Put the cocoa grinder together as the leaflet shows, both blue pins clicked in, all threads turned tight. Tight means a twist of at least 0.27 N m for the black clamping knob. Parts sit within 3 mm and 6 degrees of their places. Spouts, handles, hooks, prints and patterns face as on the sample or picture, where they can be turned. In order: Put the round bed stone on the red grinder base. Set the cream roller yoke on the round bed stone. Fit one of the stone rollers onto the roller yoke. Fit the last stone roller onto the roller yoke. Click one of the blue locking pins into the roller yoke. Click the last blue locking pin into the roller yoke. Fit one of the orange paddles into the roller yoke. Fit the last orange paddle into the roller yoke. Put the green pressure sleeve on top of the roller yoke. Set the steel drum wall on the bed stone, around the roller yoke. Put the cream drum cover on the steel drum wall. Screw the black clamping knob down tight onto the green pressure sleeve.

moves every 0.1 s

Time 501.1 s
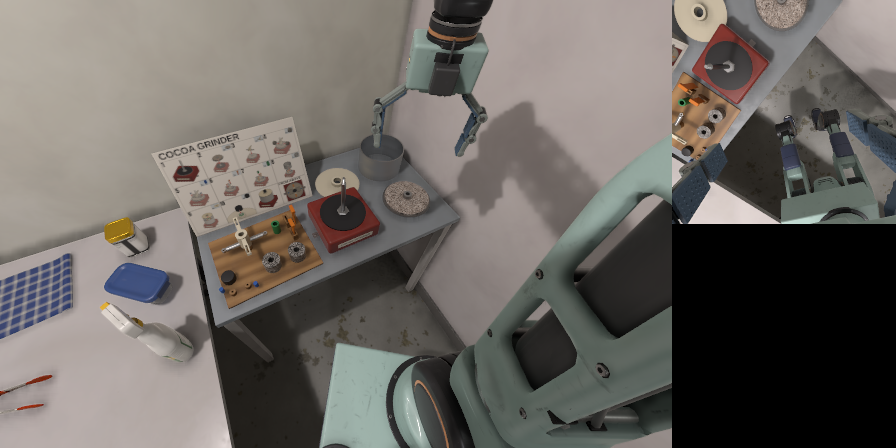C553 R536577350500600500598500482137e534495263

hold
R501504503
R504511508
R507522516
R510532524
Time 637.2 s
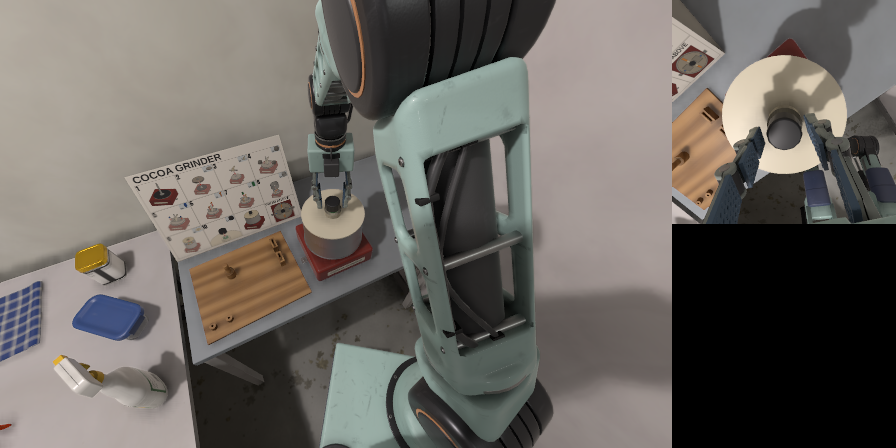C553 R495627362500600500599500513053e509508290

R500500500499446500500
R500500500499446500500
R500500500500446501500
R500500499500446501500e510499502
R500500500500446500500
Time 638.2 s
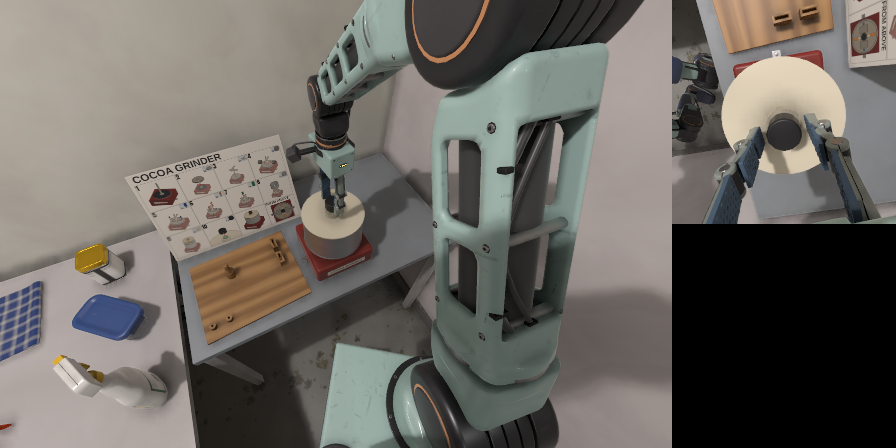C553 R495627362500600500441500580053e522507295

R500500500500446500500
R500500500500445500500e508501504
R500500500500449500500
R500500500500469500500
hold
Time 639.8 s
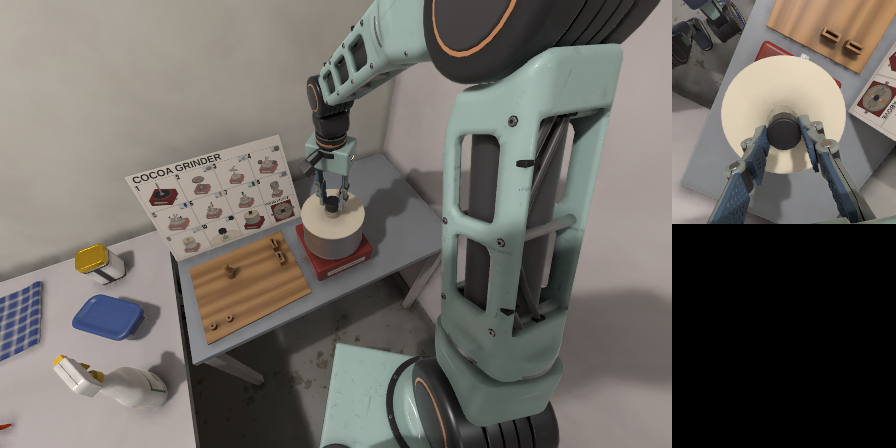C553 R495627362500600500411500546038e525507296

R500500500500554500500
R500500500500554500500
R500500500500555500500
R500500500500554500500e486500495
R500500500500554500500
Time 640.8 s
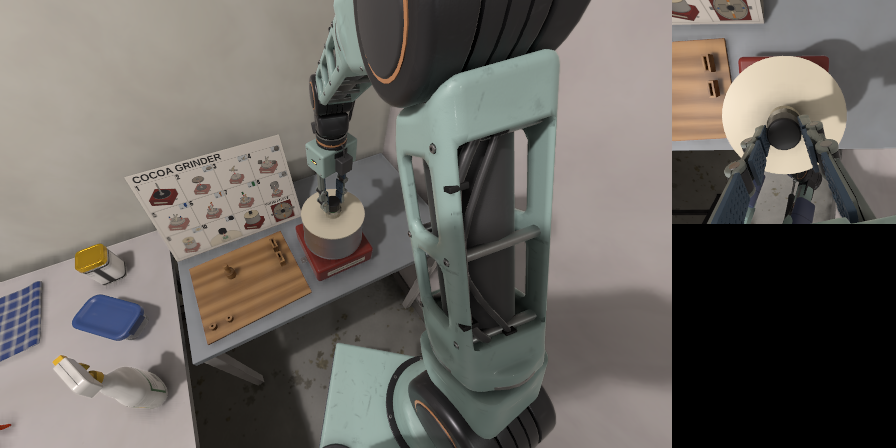C553 R495627362499600500583500556038e513507291

R500500499500554499500e485502495
R500500499500554499500
R500500499500554499500
R500500499500555499500
R500500499500555499500
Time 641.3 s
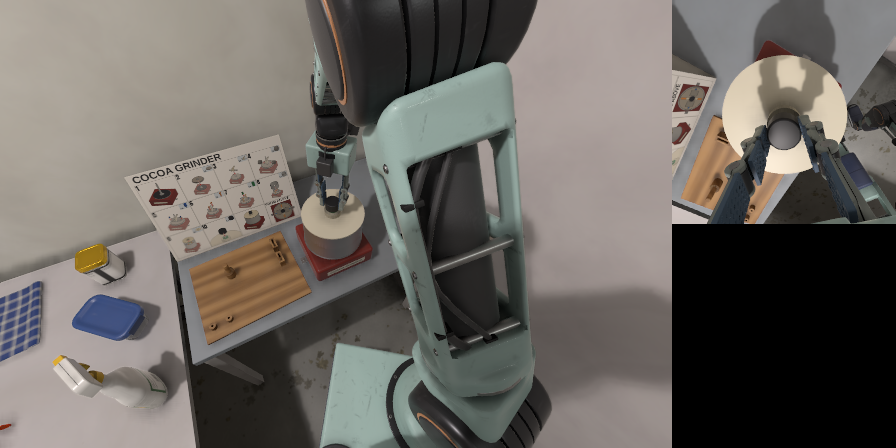C553 R495627362500600500590501456038e506508289

R500500499500554500500e483505496
R500500499499554500500
R500500499499554500500
R500500499499555499500
R500500499499555499500
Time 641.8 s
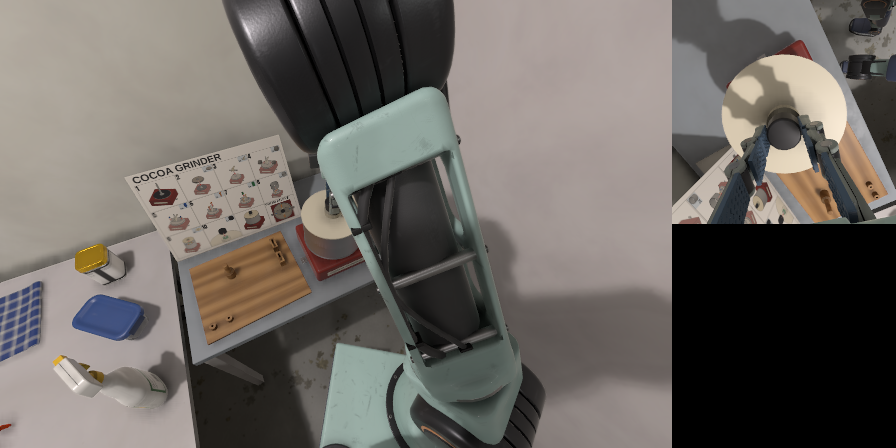C553 R495627362499600500508500400038e497511287

R500500499499554500500
R500500499499554500500
R500500499499554500500e479511496
R500501499499554500500
R500501499499555500500
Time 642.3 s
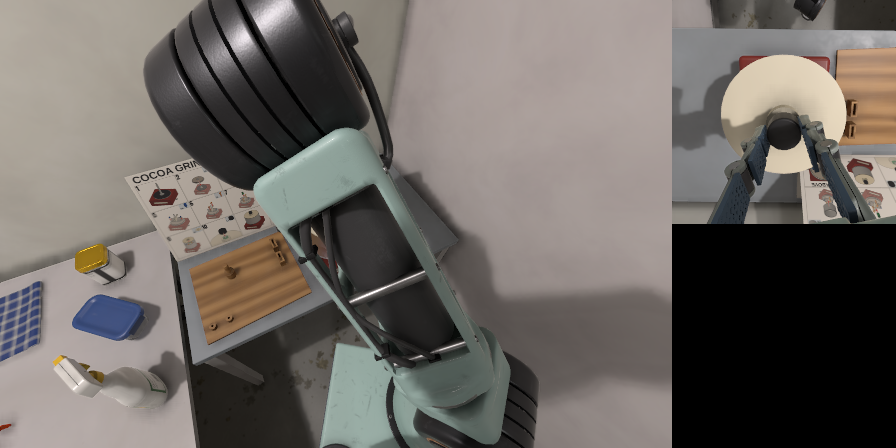C553 R495627362500600500418500442038e487516285

R500501499499554500500
R500501499499551500500
R500500500500531500500
R500500500500510500500
hold
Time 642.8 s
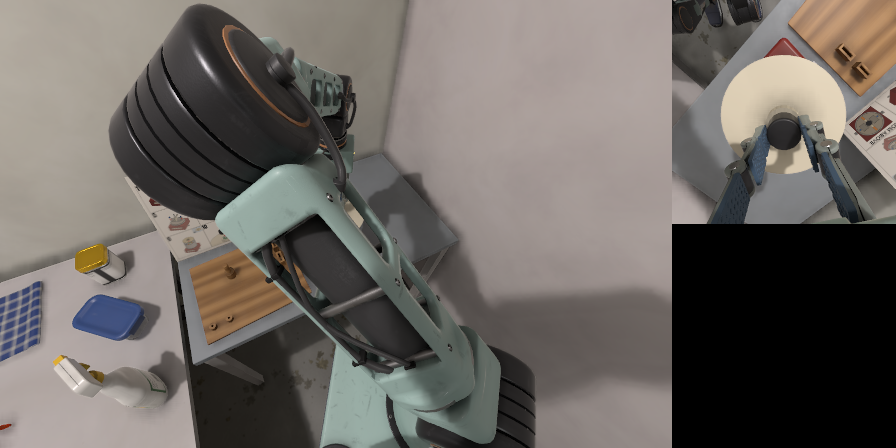C553 R495627362500600500400500508038e480521283

hold
R500500500500500500515
hold
hold
hold
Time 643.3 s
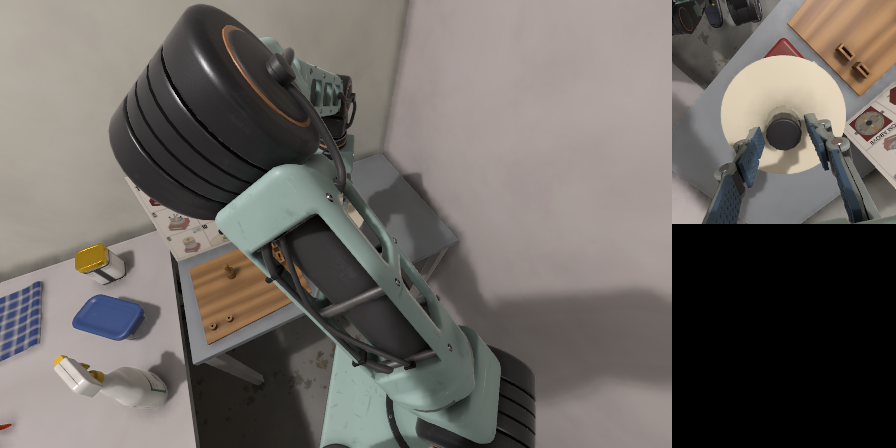C553 R495627362500600500400500508053e480521283

R500500500500487500500
R500500500499465500500
R500500500499451500500
R500500500500446501500
R500500500500446501500e517489503
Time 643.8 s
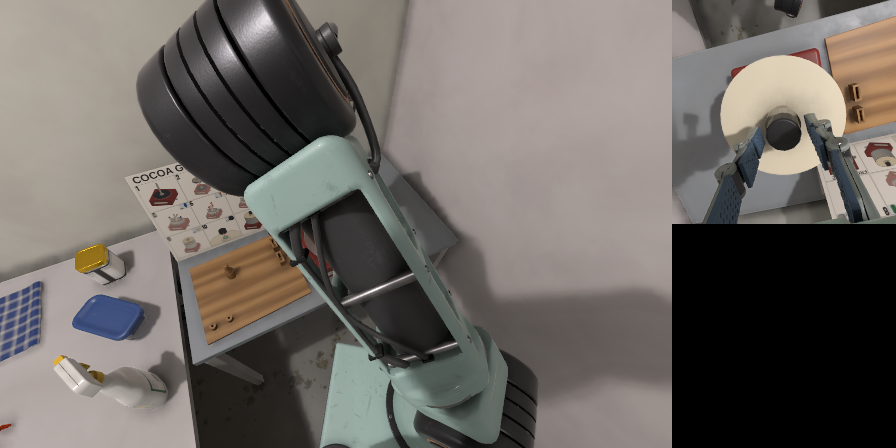C553 R495627362500600499416499445053e488516285

R501500500500446500500
R500500500500445500500
R500499500500446500500
R500500500500446500500
R500500500500446501500
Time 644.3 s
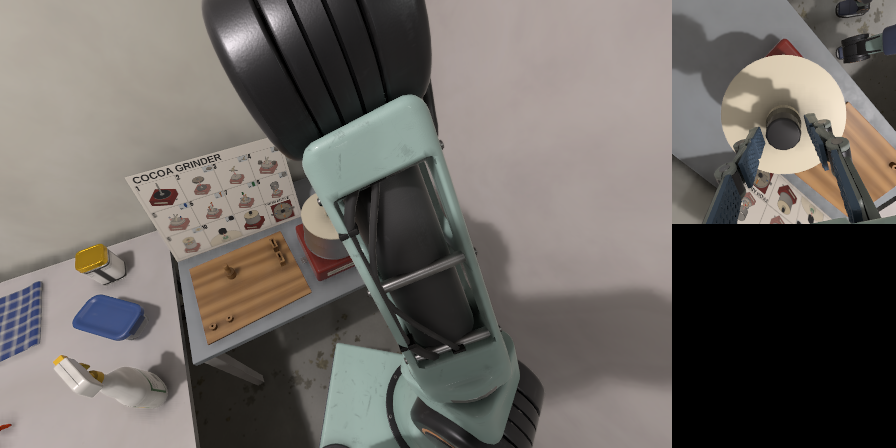C553 R495627362500600500505500400053e497511287

R500500500500446501500
R500500500500446500500e512496503
R500500500500446500500
R500500500500445500500
R501500500500446500500
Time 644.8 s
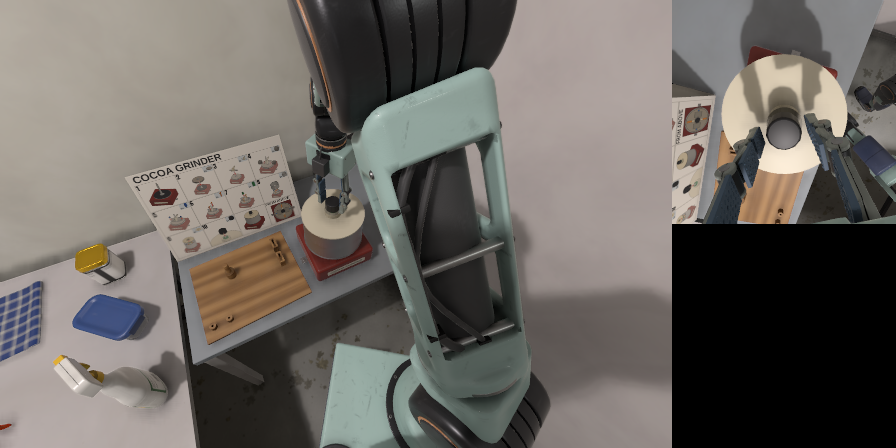C553 R495627362500600500588500453053e505509289

R500500500500446500500
R500500500499446500500
R500500500499445500500
R500500500500446500500e510499502
R500499500500446500500
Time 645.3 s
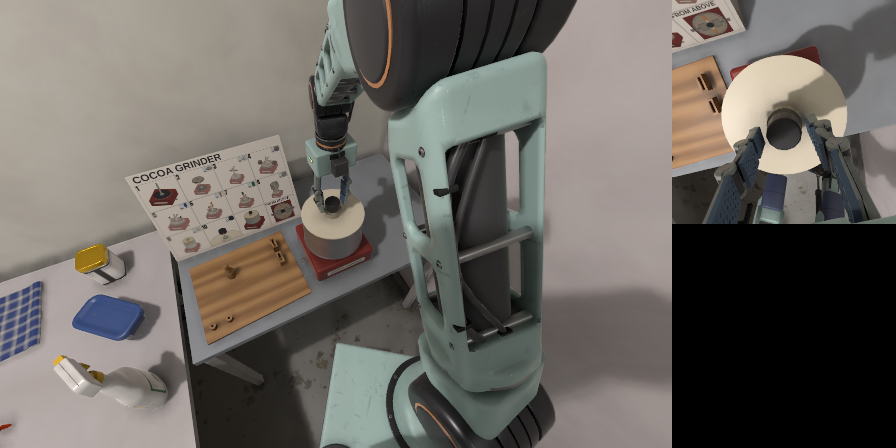C553 R495627362500600500585500552053e512507292

R499500500500446500500
R500500500500446500500
R500500500500446500500
R500500500500446500500
R500500500500445500500
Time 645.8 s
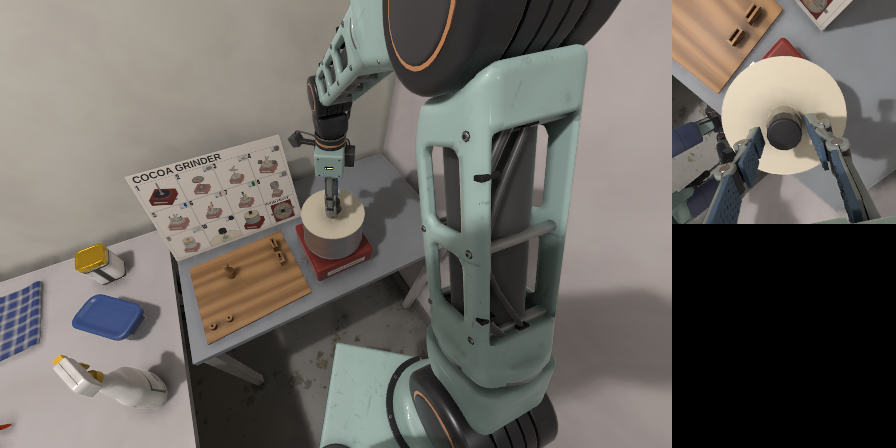C553 R495627362500600500498500600053e519507294

R500500500500446500500e509500504
R500500500499446500500
R500501500499446500500
R501501500500445501500
R500500500500445501500
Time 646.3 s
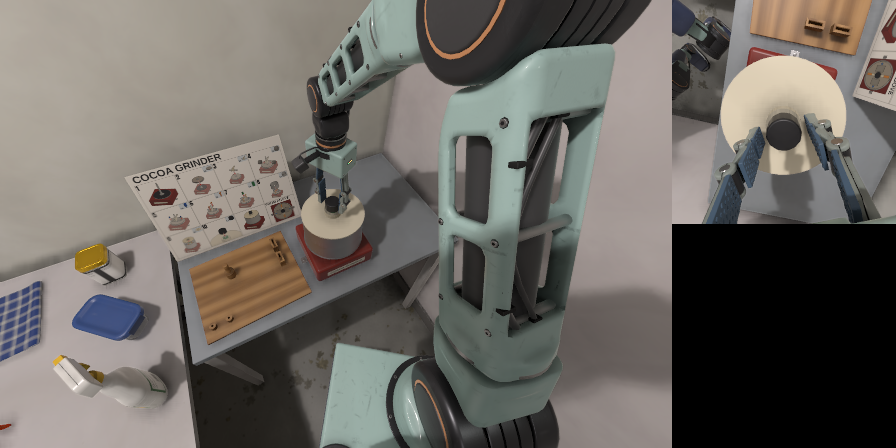C553 R495627362500600500413500549053e525507296

R500499500500458500500
R500500500500480500500
hold
hold
hold
R500500500500500500480
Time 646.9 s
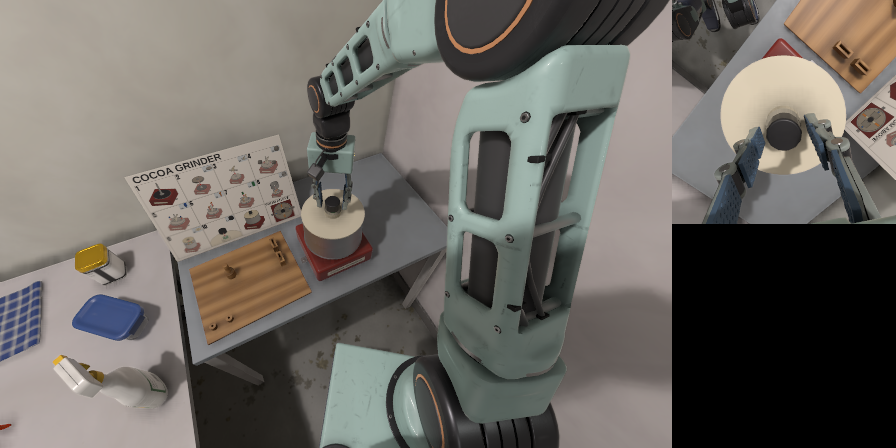C553 R495627362499600500401499513053e528507297

hold
hold
hold
hold
hold
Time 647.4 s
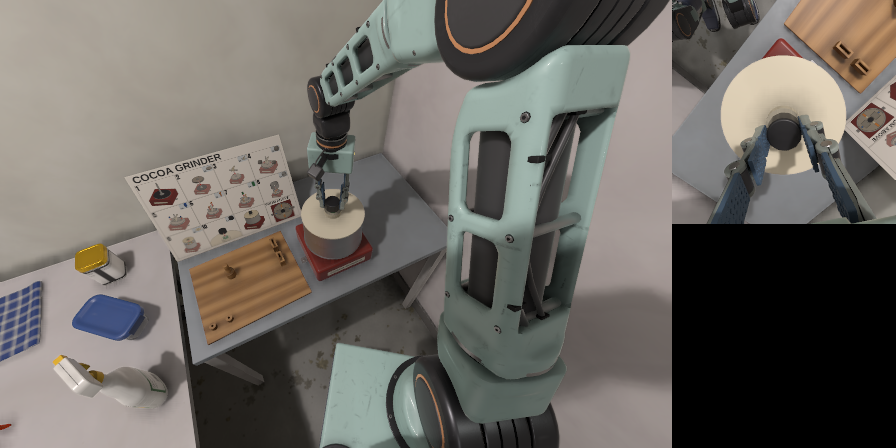C553 R495627362499600500401499513038e528507297

R500500500500513500500
R500500500500535500500e489498496
R500500500500550500500
R500500500500554500500
R500500500500554500500
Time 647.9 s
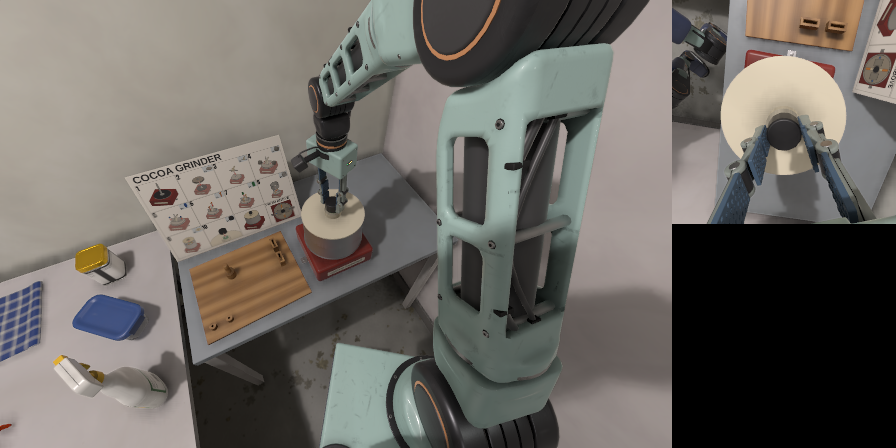C553 R495627362499600500423500563038e523507295

R500500500500554500500
R500500500500554500500
R500500500500554500500
R500500500500555500500
R500500499500555500500e486501495
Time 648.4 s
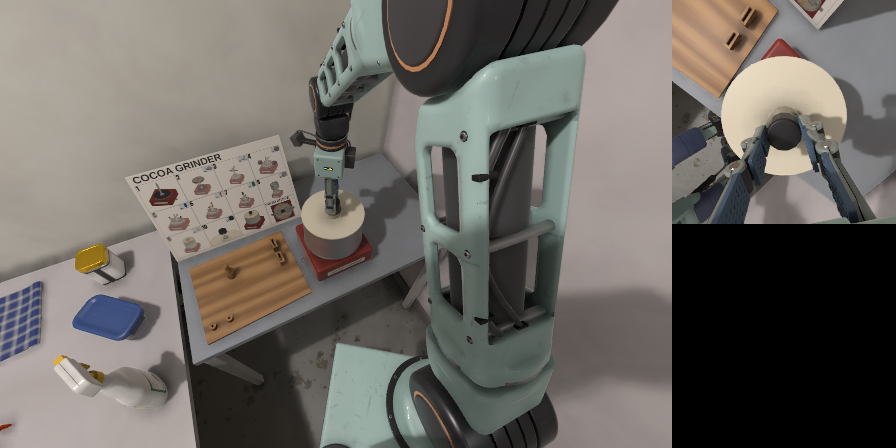C553 R495627362499600500525500597038e517507293

R500500499500554500500
R500500499500554500500
R500500499500555500500
R500500499499555500500
R500500499499554500500
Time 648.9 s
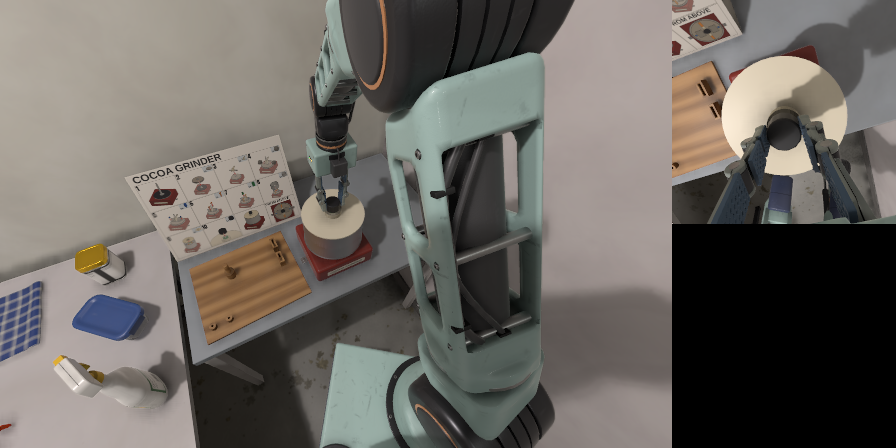C553 R495627362500600500596500528038e511508291

R500500499500555500500e485503495
R500500499500555500500
R500500499500555500500
R500500499500556500500
R500500500500557500500
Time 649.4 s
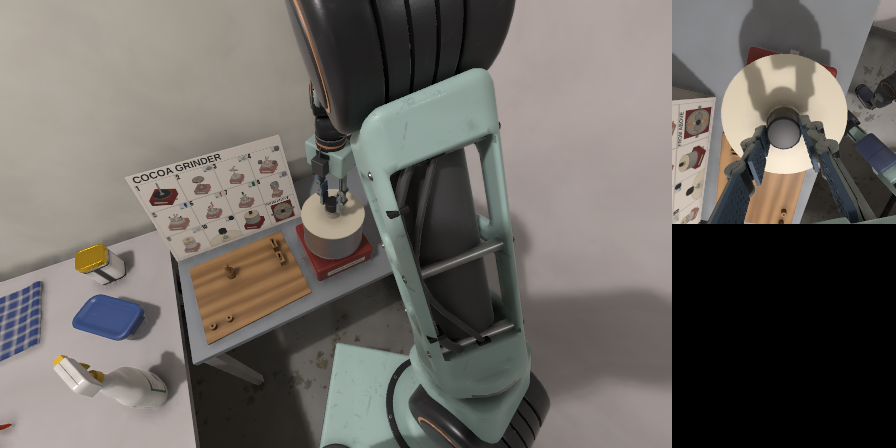C553 R495627362500600500575500434038e503509289

R501500501500559500500
R502500501500559500500e481507496
R502500500500559500505
R501500499499558499500
R500501499499557499500
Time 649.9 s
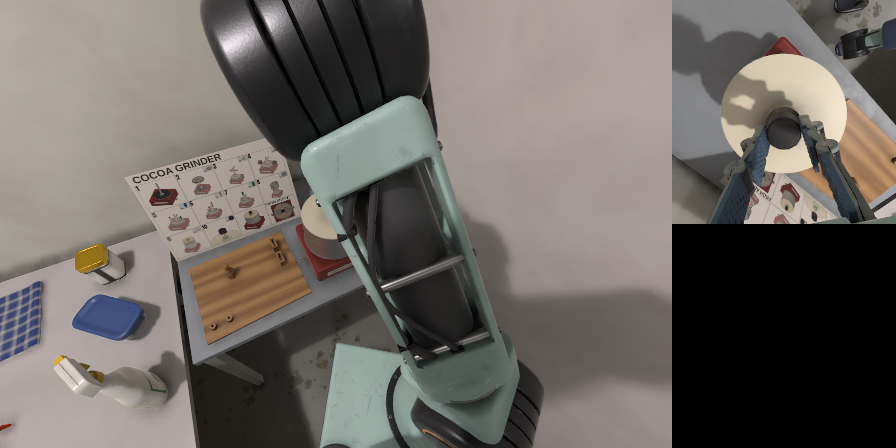C553 R495627362499600500481499402038e495512287

R501501499500558499500
R501501499501559500500
R500501499501559500500
R500501500500557500500e477514495
R500501500500557499500
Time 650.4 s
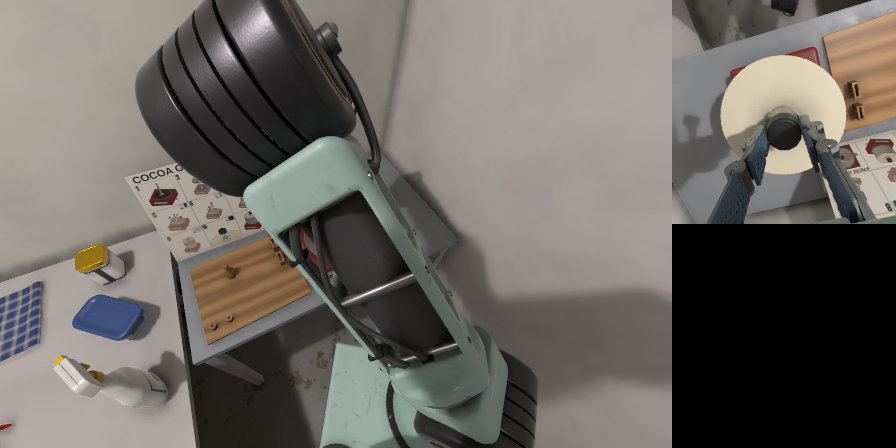C553 R495627362499600500406499466038e485518285

R500501500500546499500
R500501500500523499500
R500501500500507500500
hold
hold
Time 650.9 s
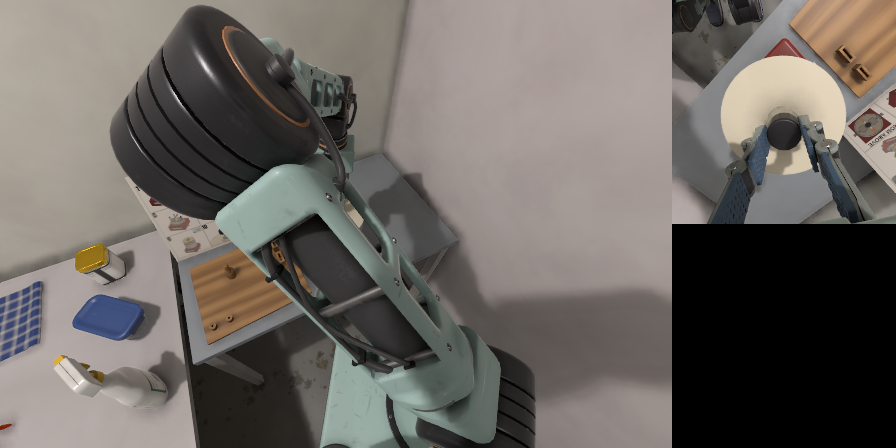C553 R495627362499600500400499506037e480521284

R500501500500501500531
hold
hold
R500500500500501500500
R500500500
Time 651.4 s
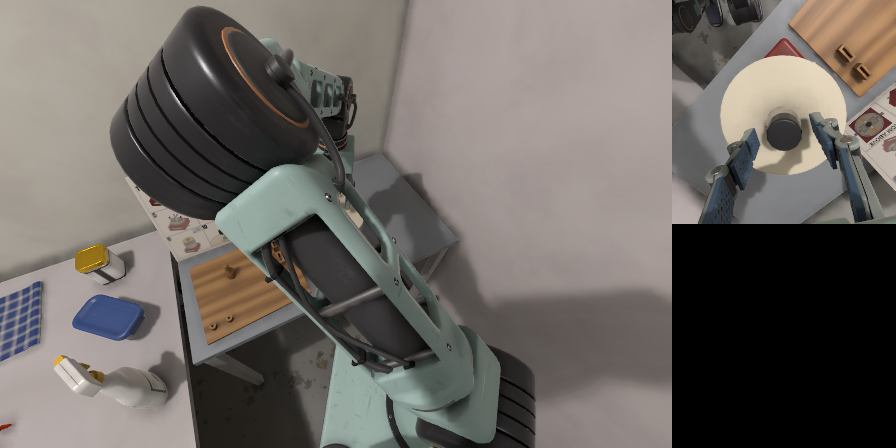C553 R495628362499600500400499507069e480521284

hold
R500497500
R500491500e498500497
R500481500e495501493
R500471500e499497490
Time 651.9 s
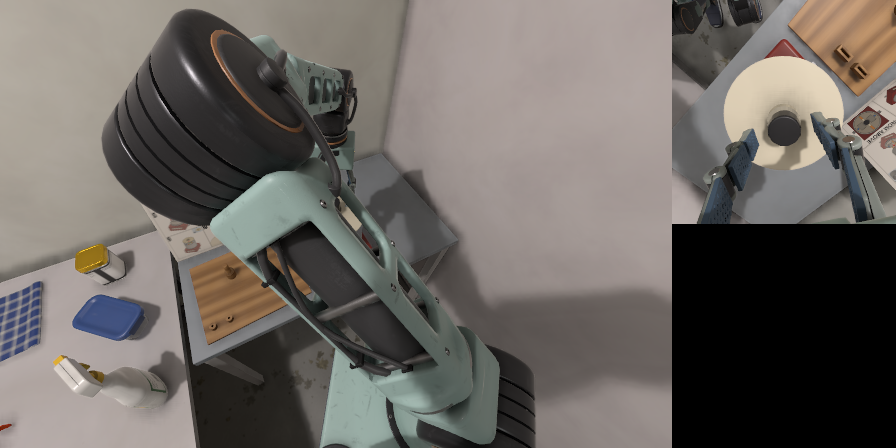C553 R495623362499600500400499508069e479521282

R500463500e499496489
R501459500e498497490
R500459500e497499492
R500461500e496501494
R500468500e499500497
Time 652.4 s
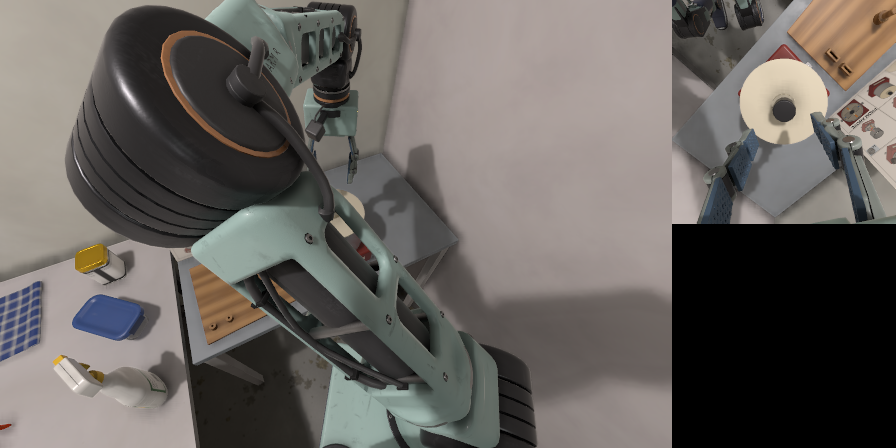C553 R495604362499600501400499507069e478519276

R499478500
R500488500
R500496500
hold
hold
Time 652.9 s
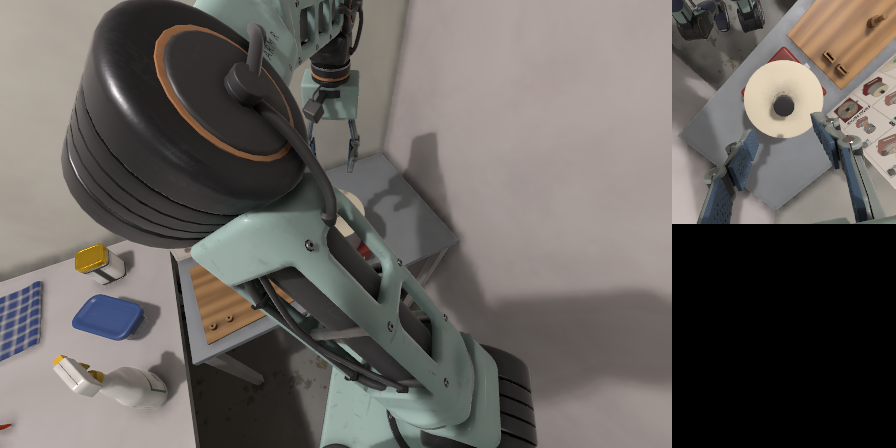C553 R495595362499600500400499507069e479518276

R500500500
hold
hold
hold
hold
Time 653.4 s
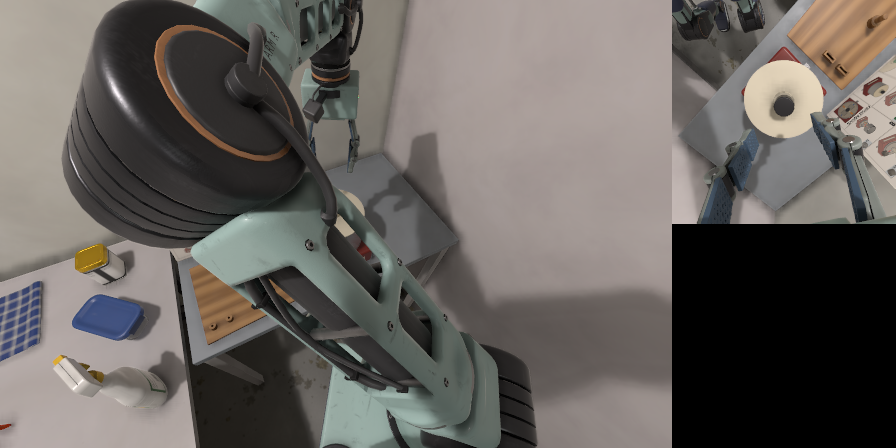C553 R495595362499600500400499507069e479518276

hold
hold
hold
hold
hold
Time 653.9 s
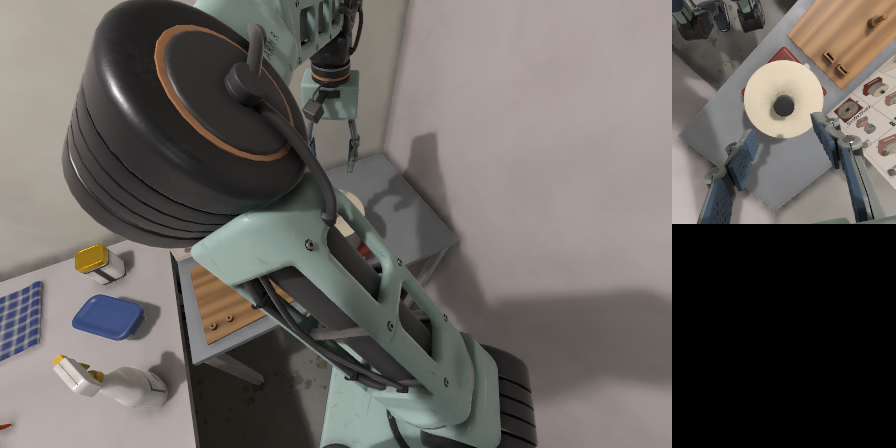C553 R495595362499600500400499507069e479518276

done
